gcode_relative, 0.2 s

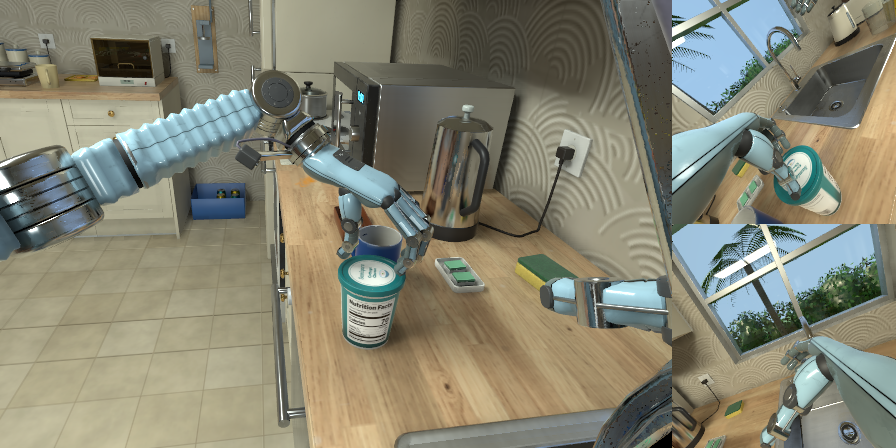R 471 -281 329, 72 52 -45, 58 -81 -1, 108, tips 16 23 126, 25 155 127, 7 155 127, -11 156 122, -28 156 103. L 691 14 140, 0 0 -100, -26 97 0, 66, tips 16 -47 128, 25 -130 128, 6 -130 127, -11 -131 123, -28 -134 106. Camera 240 -226 438, 74 50 -45, 58 -81 5

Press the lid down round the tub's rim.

T1 G91 G1 X-0.1 Y-0.1 Z0.0
T2 G91 G1 X-2.6 Y1.0 Z8.2 A-1.4 B0.8 C1.0 S90.8
T2 M100 (thumb) 0.2 15.3 0.0
T2 M100 (index) 0.0 -17.9 0.1
T2 M100 (middle) -0.3 -18.4 0.0
T2 M100 (ring) 0.0 -17.2 0.0
T2 M100 (little) -0.1 -17.1 0.0
